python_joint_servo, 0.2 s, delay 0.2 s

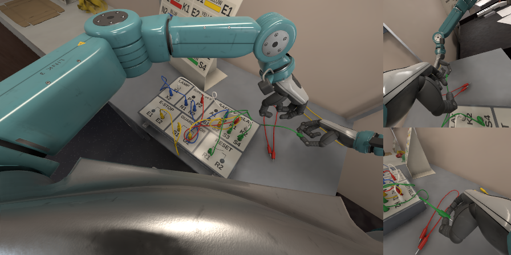R joints -43 73 28 111 110 -41 5, 360 -362 905, -15 64 -75, 99 3 -17, 1, tips 18 35 106, 18 57 108, 7 44 63. L joints 93 -7 -87 80 99 -56 -3, 353 -206 1023, -20 -1 -98, -1 100 -1, 11, tips 17 -28 106, 17 -66 108, 6 -44 74. Torso joints 319. Base. Camera 126 9 1354, 44 6 -90, 14 -99 0
right.servo_j([-0.745, 1.274, 0.484, 1.929, 1.928, -0.712, 0.083])
right.gripper.move(0.001)
right.move_thumb(0.018, 0.035, 0.106)
right.move_index(0.018, 0.057, 0.108)
right.move_middle(0.007, 0.044, 0.063)
left.servo_j([1.624, -0.121, -1.522, 1.388, 1.726, -0.973, -0.050])
left.gripper.move(0.011)
left.move_thumb(0.017, -0.028, 0.106)
left.move_index(0.017, -0.066, 0.108)
left.move_middle(0.006, -0.044, 0.074)
torso.move(0.319)
base.move(0.000, 0.000, 0.000)

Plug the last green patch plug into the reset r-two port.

right.servo_j([-0.694, 1.196, 0.448, 1.973, 2.109, -0.753, 0.155])
right.gripper.move(0.000)
right.move_thumb(0.018, 0.042, 0.103)
right.move_index(0.020, 0.050, 0.104)
right.move_middle(0.007, 0.045, 0.063)
left.servo_j([1.615, -0.197, -1.472, 1.235, 1.802, -1.042, -0.134])
